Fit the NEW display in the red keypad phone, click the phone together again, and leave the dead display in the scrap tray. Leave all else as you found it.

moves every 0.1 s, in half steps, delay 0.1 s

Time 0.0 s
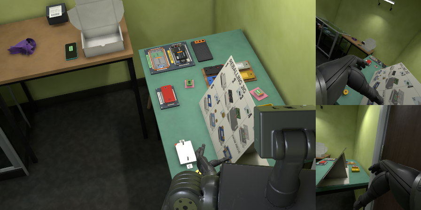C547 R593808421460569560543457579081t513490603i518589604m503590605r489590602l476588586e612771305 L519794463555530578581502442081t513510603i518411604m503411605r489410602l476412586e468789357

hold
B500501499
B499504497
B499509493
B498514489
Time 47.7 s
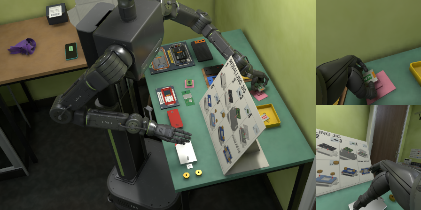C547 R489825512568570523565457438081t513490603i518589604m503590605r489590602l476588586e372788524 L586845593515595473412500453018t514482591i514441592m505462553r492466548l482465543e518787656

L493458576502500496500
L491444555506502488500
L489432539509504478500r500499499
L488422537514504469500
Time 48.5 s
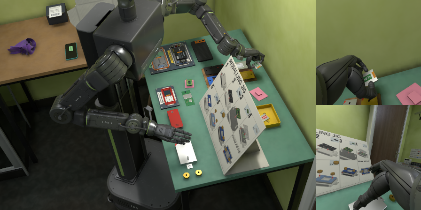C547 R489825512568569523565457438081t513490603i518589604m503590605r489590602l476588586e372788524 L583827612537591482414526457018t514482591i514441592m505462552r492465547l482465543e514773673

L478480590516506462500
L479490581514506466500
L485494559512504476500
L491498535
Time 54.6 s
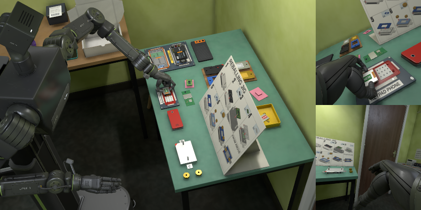C547 R418825460559570541580457457081t513490603i518589604m503590605r489590602l476588586e302788440 L472848597505595468402499480018t514482591i514441592m505462552r492465547l482465543e395758630

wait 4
L498498497
hold
hold
hold
L503500498
L506502498502502499500
L506504498
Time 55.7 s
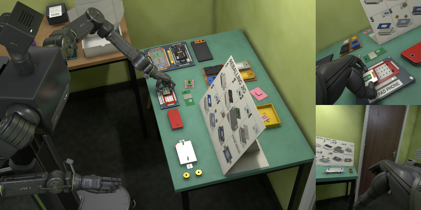C547 R418825460559570541580457457081t513490603i518589604m503590605r489590602l476588586e302788440 L472848597505595468402499480018t514482591i514441592m505462552r492465547l482465543e395758630

L502506499
L499508498
L499510498
L499510498
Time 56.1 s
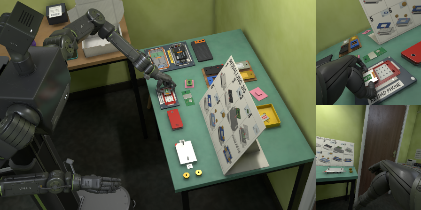C547 R418825460559570541580457457081t513490603i518589604m503590605r489590602l476588586e302788440 L473849597505595468402499481018t514482591i514441592m505462552r492465547l482465543e396759629

L499508498
L499506498
hold
hold
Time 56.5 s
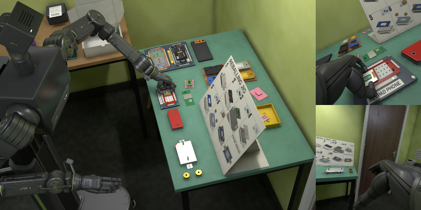C547 R418825460559570541580457457081t513490603i518589604m503590605r489590602l476588586e302788440 L473850597505595468402499481018t514482591i514441592m505462552r492465547l482465543e396760629

hold
hold
L502502499
hold
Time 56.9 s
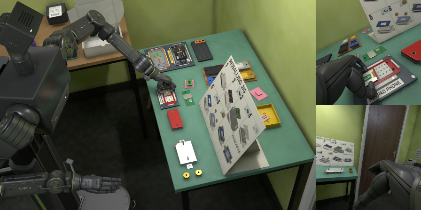C547 R418825460559570541580457457081t513490603i518589604m503590605r489590602l476588586e302788440 L473850597505595468402499481018t514482591i514440592m505462552r492465547l482465543e396760629

L503504500
hold
L502506499
hold
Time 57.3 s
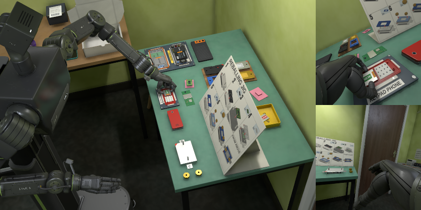C547 R417825460559569541580457457081t513490603i518589604m503590605r489590602l476588586e302788440 L473850597505595468402499481018t514482591i514441591m505462552r492465547l482465543e396761629

hold
L502506499
L503506500499502498500
hold
L502506499500502500500
hold
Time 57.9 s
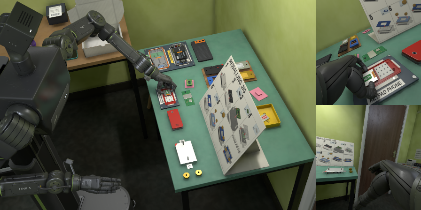C547 R417825460559569541580457457081t513490603i518589604m503590605r489590602l476588586e302788440 L474851597506595468402500481018t514482591i514441591m505462552r492465547l482465543e396761629

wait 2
L502504499t499494498i501506499r500499500
Lt499498500i500502500
L502502499t500501500i500499500r500501500
Lt500502500r500501500
Lt500503500i500497500
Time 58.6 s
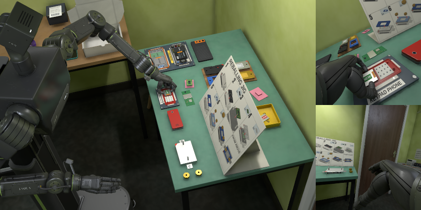C547 R418825460559569541580457457081t513490603i518589604m503590605r489590602l476588586e302788440 L474851597505595468402499482019t514483591i514440591m505462552r492465547l482465543e396761628

hold
hold
Lt499502500i499498500
L499498498
L499494498t499502501
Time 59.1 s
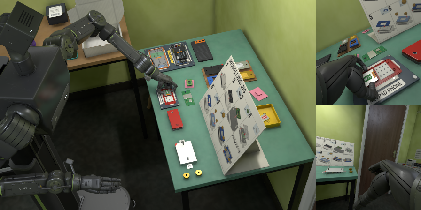C547 R418825460559570541580457457081t513490603i518589604m503590605r489590602l476588586e302788440 L474851597505595468402499482023t514485590i514438591m505462552r492465547l482465543e396761628

L499484498t499502501
L500474497t499504500i499496500m500500501r500500501l500500501
L511454494t499502500m500501505r500500503l500501503
L527440489r500501503
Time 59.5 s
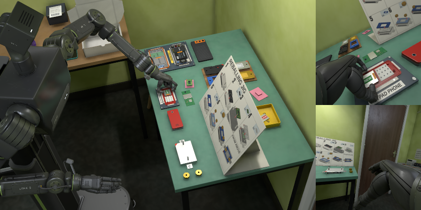C547 R418825460559570541580457457081t513490603i518589604m503590605r489590602l476588586e302788440 L474848597505595468402499482027t513488591i513435591m505462553r492465548l481465544e396759629

L555440480m500500505r500501505l501502504
L582452472i500500501m500500505l500500502
L600476466503500500500m500500504r500500503l500500501
L605500462m500500503l500500501
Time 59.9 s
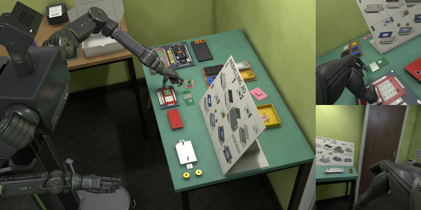C547 R418825460559570541580457457081t513490603i518589604m503590605r489590602l476588586e302788440 L484840594505595468402499481028t513489591i513433591m505463560r492466553l482466548e399757629

L587528469r500500502l501501502
L563548477e553550451
L535548486
L515538493l500500501
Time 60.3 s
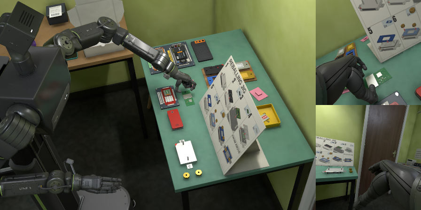C547 R418825460559570541580457457081t513490603i518589604m503590605r489590602l476588586e302788440 L497844590505595469402499482028t513489591i513433592m505463562r492466555l482467549e409765621

L503524498
L500514500
L499508498
L499504498
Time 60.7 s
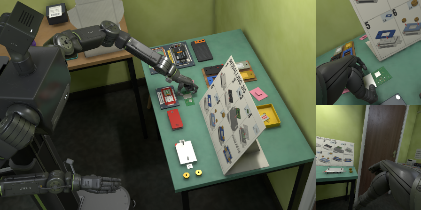C547 R418825460559570541580457457081t513490603i518589604m503590605r489590602l476588586e302788440 L499849589505595469402500482028t513489591i513433592m505463562r492466555l482467550e412769618

hold
hold
hold
L497508500500498500500
L496518501500496500500
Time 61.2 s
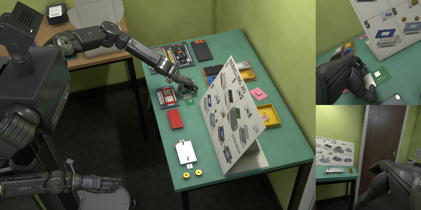C547 R418825460559570541580457457081t513490603i518589604m503590605r489590602l476588586e302788440 L499849589505595469402500482028t513489591i513433592m505463562r492466555l482467550e412769618

L497520500
L497518500
L499512498
hold
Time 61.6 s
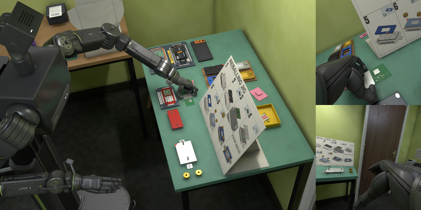C547 R418825460559570541580457457081t513490603i518589604m503590605r489590602l476588586e302788440 L498853589506595469402499480028t513489591i513433592m505463562r492466555l482467550e412771617

L499502498
hold
Lt501497500i501503500
Lt501494500i501505500
Li501505500
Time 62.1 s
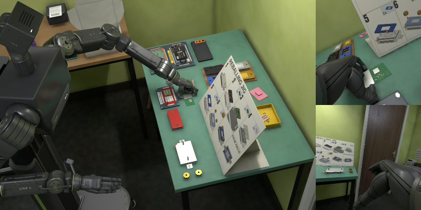C547 R418825460559570541580457457081t513490603i518589604m503590605r489590602l476588586e302788440 L498853589506595469402500480027t513488591i513434592m505463562r492466555l482467550e412772616

Lt500499500i500501500
Lt500499499i500503499l500500499
Lt500497498i500505498m500500498r500500498l500500498
Lt500497499m500500497
Lt500495499i500505499r500500497l500500498
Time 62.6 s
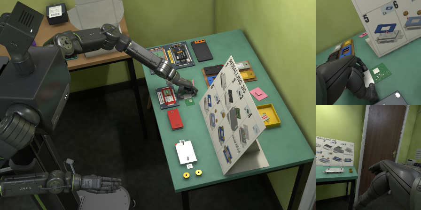C547 R418825460559570541580457457081t513490603i518589604m503590605r489590602l476588586e302788440 L499853589506595470402500480023t513486591i514437591m505463560r492466554l482467549e412772616

Li501506499m500500497l501500498
Lt500494498i501507498r500500498
Lt500493498i501508498m500500497r500500498l501499498
Li501507498r500500498l500500498
Lt500496499i501505499m500500497r500500498l500500498
Lt500497499i501504499r499499499l500499499
L499496498m500500499
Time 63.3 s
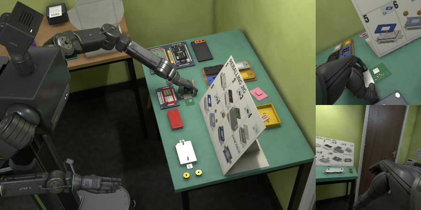C547 R418825460559570541580457457081t513490603i518589604m503590605r489590602l476588586e302788440 L498853589506595470402500480023t513486591i514437592m506463555r492466549l482466545e412772616

L499494498i500504499m500500501
L499490498
L497484500
L497478500
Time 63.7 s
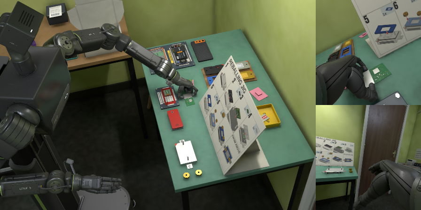C547 R418825460559570541580457457081t513490603i518589604m503590605r489590602l476588586e302788440 L499852589506595470402500480023t513486591i513437592m505463556r491465549l482466545e412771617

L493464500
L484444499
L462432504
L435428507l500500501
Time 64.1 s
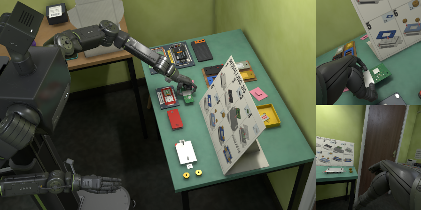C547 R418825460559570541580457457081t513490603i518589604m503590605r489590602l476588586e302788440 L497846589506595470402500480023t513486591i513437592m505463556r491465549l482466545e411769619

L409444509498502501500t500496499i501505499
L393464512t500495499i501506499m500500499r500499499l500500499
L397496511t500494498i501507498m500500498
L418528508r500499498
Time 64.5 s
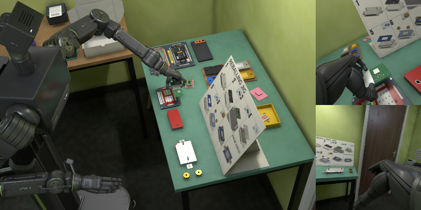C547 R418825460559570541580457457081t513490603i518589604m503590605r489590602l476588586e302788440 L483838592506595470402500480023t513486591i514437592m505463555r491465549l482466545e401759627

L444544503498502504500t500493498i501508497m500499498l500499499
L470544500t500494499i501507498
L487534500t500496499i501505498
L494522499t499497499i500504499m500501501r500500501l501501500
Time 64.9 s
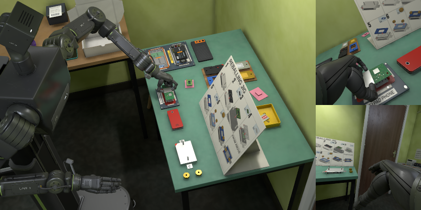C547 R418825460559570541580457457081t513490603i518589604m503590605r489590602l476588586e302788440 L474844592504595469402498481024t513486591i514437592m505462553r491464548l481465543e397757630

L497514500m500501502l501501501
Lm500501503
L499504498t500497499i501504499r500500501l500500501
hold
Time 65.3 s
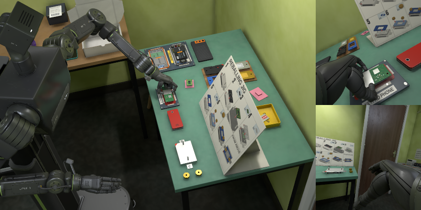C547 R418825460559570541580457457081t513490603i518589604m503590605r489590602l476588586e302788440 L474847593504595469402498481023t513486591i513437592m505463555r491464549l482466544e397759629

hold
hold
L502502499495498494500
L502508499491498489500
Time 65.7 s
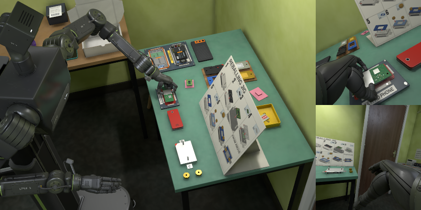C547 R418825460559570541580457457081t513490603i518589604m503590605r489590602l476588586e302788440 L474847593504595468402498481023t513486591i514437592m505463556r491464549l482466545e397759629

L500512500
L499512498
L499510498
L499508498499500498500
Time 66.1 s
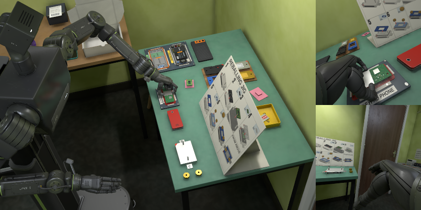C547 R418825460559570541580457457081t513490603i518589604m503590605r489590602l476588586e302788440 L475849592508593465402501480023t513486591i514437592m505463556r491464549l482466545e396761628

L499506498
L499506498t500496499i500505498
Lt500495499i500506498m500499499r500500499
L499506498i500507498m500499498l500500499
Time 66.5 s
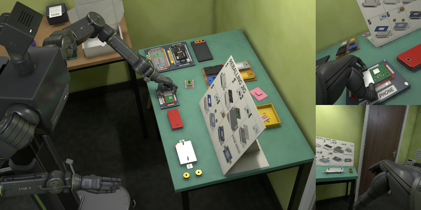C547 R418825460559569541580457457081t513490603i518589604m503590605r489590602l476588586e302788440 L475849592509593464402502480023t513486590i514436591m505463556r491464549l482466545e395762628

Lt501494499i501508498r500500498
Lt500493499m500500498l500499499
Lr500499499
Lt500493499l500500499
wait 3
L497506500501498502500
L497508500
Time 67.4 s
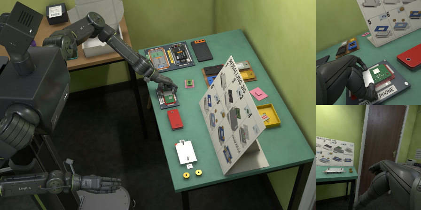C547 R418825460559569541580457457081t513490603i518589604m503590605r489590602l476588586e302788440 L474849592509593465402502480024t513486590i514436591m505462553r492464547l481465543e395762628

hold
hold
L499506498t500494499
Lt500493499
hold
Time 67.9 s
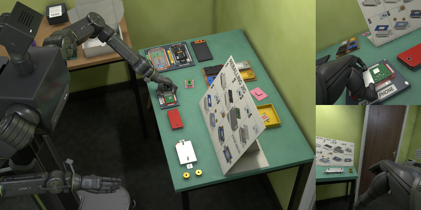C547 R418825460559569541580457457081t513490603i518589604m503590605r489590602l476588586e302788440 L474850593509593465402502479024t513486591i514436591m505462553r492464547l481465543e395763628

hold
L499504498498500501500t500496499i500504499
Lt500500499i500501500
L499502498t500501500i500499500
Lt499502500i500498500
Lt498503501
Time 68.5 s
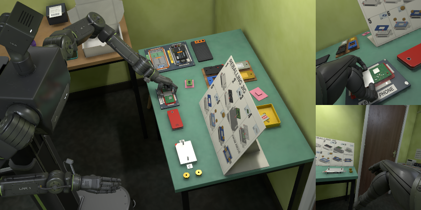C547 R418825460559570541580457457081t513490603i518589604m503590605r489590602l476588586e302788440 L474850593509593464402502479024t514486590i514436591m505462553r492464547l481465543e395763628

Lt500502500
Li500499500
Lm500501503r500501502l500501502
L499494498i499499500m500501506l500501503
L499490498m500501506r500502505l501502503
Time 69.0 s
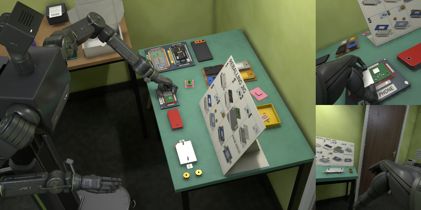C547 R418825460559570541580457457081t513490603i518589604m503590605r489590602l476588586e302788440 L474850593509593464402501479027t513488590i514434591m505463555r492464548l481466544e395763628

L499482498m500500505r500500503l501501504
L499474496502500499500t499503501i499497501m500500504r500500503
L502456483506500501500t500508507i499491508r500500502l500500503
L506440465512500503500t500511511i500487513
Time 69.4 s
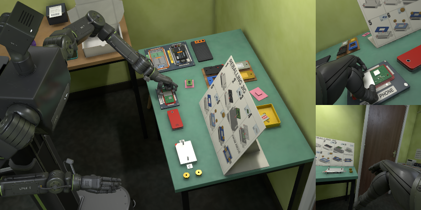C547 R418825460559570541580457457081t513490603i518589604m503590605r489590602l476588586e302788440 L474847592509593465402502479030t513490591i513431592m505464561r492465553l482467548e395761629

L511432436519500505500t500514512i500484511r500500502e520480500
L515434408525502506500t500515506i501488504e531506488
L519444387529502508500r500500501l501500501e545536473
L522456375529502508500r500501501e559562455
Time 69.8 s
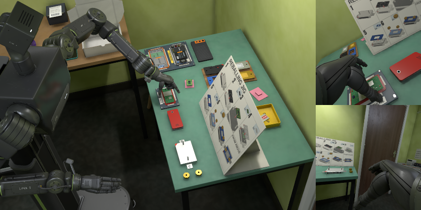C547 R418825460559570541580457457081t513490603i518589604m503590605r489590602l476588586e302788440 L477836580506597477402501480058t513509604i513414605m505464562r492465555l482467550e399760628

L523472369529502508500i500497499
L524488371529502508500
L519512390528502506500
L512532417524502505500
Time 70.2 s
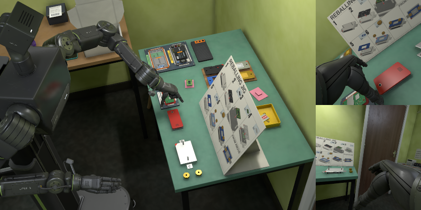C547 R418825460559570541580457457081t513490603i518589604m503590605r489590602l476588586e302788440 L480833562502600491402500481060t513511603i513412604m505464562r492466556l482467550e408770620

L506540452515500503500
L502536476
L500522493
hold
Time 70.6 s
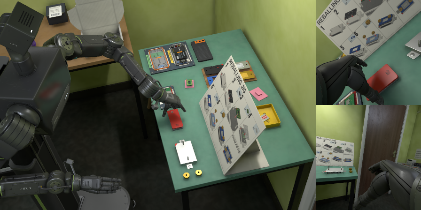C547 R418825460559570541580457457081t513490603i518589604m503590605r489590602l476588586e302788440 L482839554500600500402500481060t513511603i513412604m505464562r492466556l482467550e414779610

L497504500
hold
hold
hold
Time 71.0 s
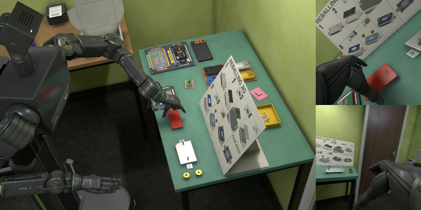C547 R418825460559570541580457457081t513490603i518589604m503590605r489590602l476588586e302788440 L482840554500600500402500481060t513511603i513412604m505464562r492466556l482467550e414780609

Lt499500500m500500501
Li502499500m499499510
Li504499500m498489528
Li506499500m499463539
Li505500500m501452530
Lm502460513
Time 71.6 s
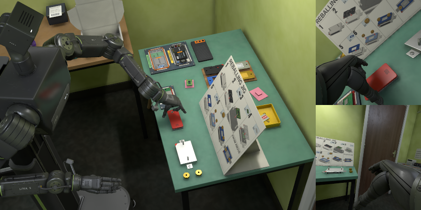C547 R418825460559570541580457457081t513490603i518589604m503590605r489590602l476588586e302788440 L482840554500600500402500481067t513511603i517411604m504452593r492466556l482467550e414780609

Lm501479501
hold
hold
L499512498t500495501i500504500m500506500
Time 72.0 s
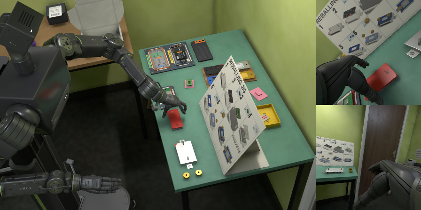C547 R418825460559570541580457457081t513490603i518589604m503590605r489590602l476588586e302788440 L482840554500600500402500481081t512511603i520414605m505412605r492466556l482467550e414780609

L500524497t500489501i500509500m500513500
L500532497500498500500t500492501i500508499
L500532500t500494500m500505500
L499528498t500495500i500500499m500502500
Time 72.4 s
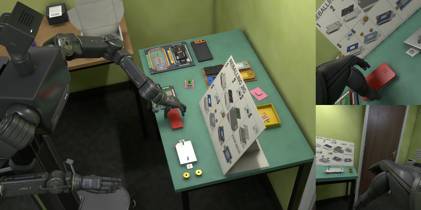C547 R418825460559570541580457457081t513490603i518589604m503590605r489590602l476588586e302788440 L482843554500600500402500480066t513502604i519424606m505422605r492466556l482467550e414781608

L497524500m500503500
L497518500t500489501i500505501m500506500r500500498l500500498
L498512501t500499500i500501500m501500500r499500500l500500499
Li500499500m500498500r500500501l500500501
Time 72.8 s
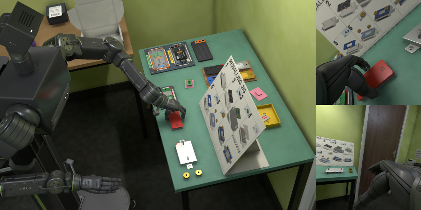C547 R418825460559570541580457457081t513490603i518589604m503590605r489590602l476588586e302788440 L482848554500600500402500480054t513493605i520426606m505427605r492466555l482467549e414783607

Lr500500501l500500501
Lm500499500
Lt500498500i500502500m500503500
Lt500492500i500508500m500509500
Lt500488500i500511500m500512500
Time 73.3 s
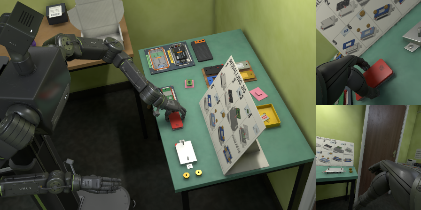C547 R418825460559570541580457457081t513490603i518589604m503590605r489590602l476588586e302788440 L482849554500600500402500480059t513496605i520425605m505425605r492466556l482467550e414783606

Lt500489500i500511500m500511500
Lt500496500i500499500m500501500
Lt501486499i500502500m500504499r500500498l500500498
Lt502477496i499507499m500508497l501500498
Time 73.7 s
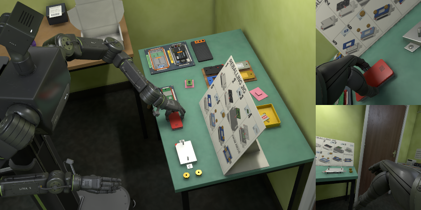C547 R418825460559570541580457457081t513490603i518589604m503590605r489590602l476588586e302788440 L482849554500600500402500480049t513493605i520431606m505431606r492466556l482467550e414783606

Lt501477496i499510499m500510497r500500497l501500498
Lt501476495i499513498m500513497l501500498
Lt501477496r500500498
Lr500500498l500500498
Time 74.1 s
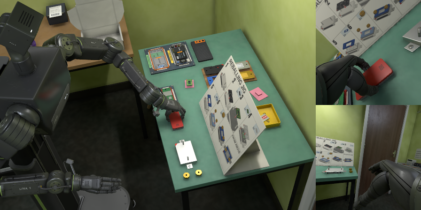C547 R418825460559570541580457457081t513490603i518589604m503590605r489590602l476588586e302788440 L482849554500600500402500480046t513490605i520431605m506431605r492466552l483467547e414783607

Lr500500498l500500498
hold
Lr500500498l500499498
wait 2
L499494498r500499498l500499499
L499490498
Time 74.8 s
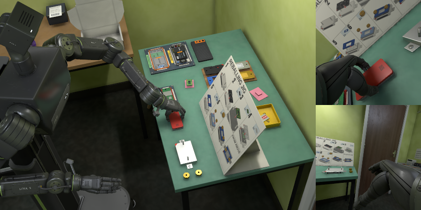C547 R418825460559570541580457457081t513490603i518589604m503590605r489590602l476588586e302788440 L482849554500600500402500480046t513490605i520431605m506431605r492466549l482466544e414783606

L499482498
L496468505e504480515
L495448516r500499499l500499499
L490436543
